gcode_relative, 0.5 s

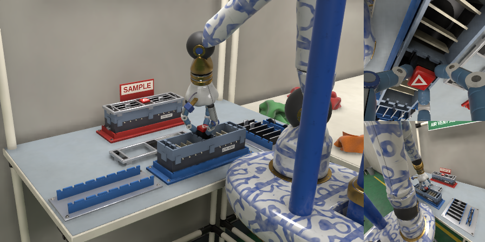R 328 110 113, 11 -17 -98, 99 -2 12, 33, tips 0 -26 146, 21 12 146, -21 11 147. Base. Camera -511 832 563, 74 -57 -37, -60 -80 2

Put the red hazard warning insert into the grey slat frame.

G91 G1 X-0.1 Y-0.1 Z-1.1 A0.0 B0.0 C0.0 S37.6
M100 (thumb) 0.0 -7.7 1.9
M100 (index) 8.8 4.7 2.9
M100 (middle) -9.9 5.2 3.2
